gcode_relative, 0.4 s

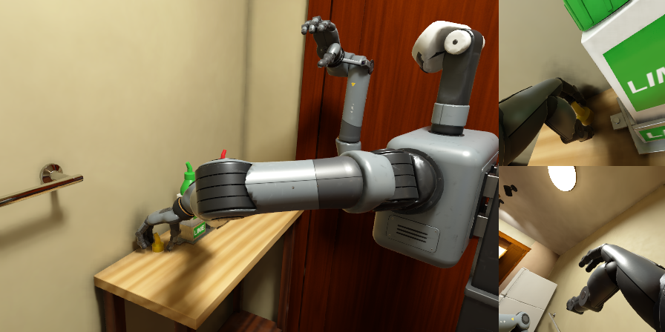R 369 19 572, -19 93 -32, 6 33 94, 68, tips 17 4 124, 27 89 125, 6 89 125, -16 89 121. L 646 324 22, 15 8 -99, -85 -49 -17, 45, tips 17 -16 124, 26 -77 125, 6 -78 125, -15 -77 121. Base. Camera -113 829 521, 63 -73 -28, -75 -66 4

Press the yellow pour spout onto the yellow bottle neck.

T1 G91 G1 X0.0 Y0.0 Z0.0 A0.0 B0.0 C0.0 S68.9
T2 G91 G1 X1.3 Y0.1 Z-0.8 A0.5 B-0.2 C0.0 S27.9
T2 M100 (thumb) 0.0 -9.4 -0.3
T2 M100 (index) -1.3 9.3 -0.1
T2 M100 (middle) 0.0 10.1 0.0
T2 M100 (ring) 0.9 9.7 0.1
